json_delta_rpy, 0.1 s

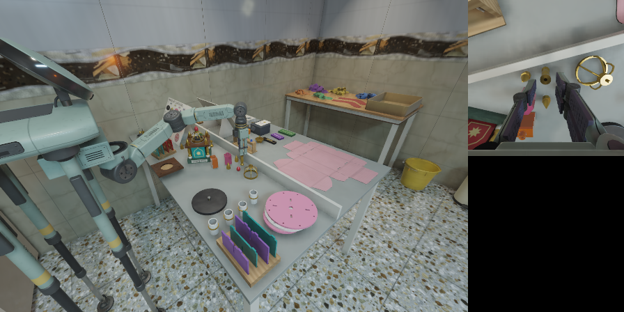R 844 -102 103, 0 0 -100, -26 -97 0, 34. Base. Camera 214 -892 663, 50 70 -51, 80 -61 -4

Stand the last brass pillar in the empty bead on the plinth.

{"arm": {"position": {"x": 0.3, "y": 0.0, "z": -13.1}}}
